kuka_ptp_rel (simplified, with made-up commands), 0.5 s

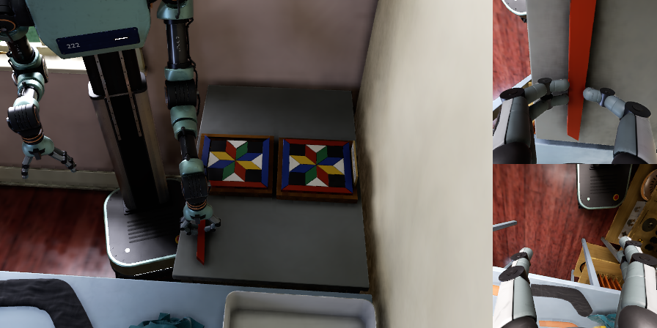R joints -27 3 135 3 -108 -88, 262 -244 170, 0 0 -100, 0 100 0, 126, tips 0 -75 146, 12 74 147, -12 74 147. L joints 18 -6 60 -5 -79 -99, 503 189 14, 0 0 -100, 21 98 0, 18, tips 0 20 129, 12 -15 131, -12 -15 131. Torso joints 884. Base. Camera 1434 125 1402, -64 15 -75, 24 97 -1

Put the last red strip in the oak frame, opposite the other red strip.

R: PTP_REL {A1 -0.07, A2 -0.14, A3 0.09, A4 -0.14, A5 0.00, A6 -0.10}
L: PTP_REL {A1 -8.38, A2 1.38, A3 18.86, A4 1.30, A5 -10.36, A6 5.89}
L: GRIP(3.1)
L: SET_thumb({thumb_x 0.0, thumb_y -1.6, thumb_z -0.4})
L: SET_index({index_x 0.0, index_y 1.3, index_z 0.1})
L: SET_middle({middle_x 0.0, middle_y 1.5, middle_z 0.0})
